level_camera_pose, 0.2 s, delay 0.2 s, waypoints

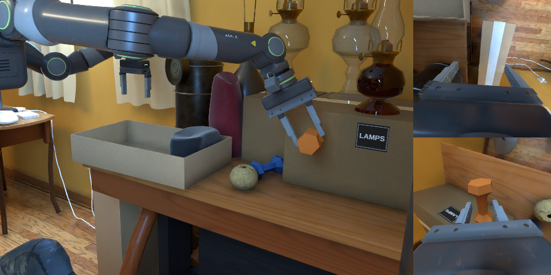R 229 228 876, 47 87 -12, -84 49 24, 47. L -262 232 1501, 0 100 0, -82 0 57, 110. Camera 396, 0 26 97, 100 -1 0
R557557469547587488416549524047 L434558625500600500418500557110

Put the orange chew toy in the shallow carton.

R540555486541590488411543517034
